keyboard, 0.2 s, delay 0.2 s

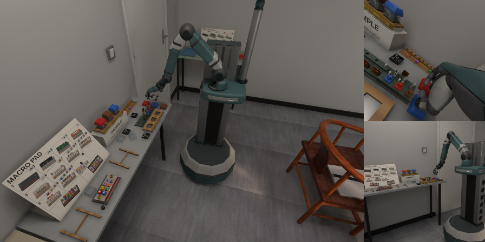R -235 864 1247, -8 99 -9, -96 -5 29, 7, tips 18 31 106, 18 63 108, 6 43 74. Base. Camera 1691, 0 65 76, 100 -1 0

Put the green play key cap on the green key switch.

> a35 f6 w20
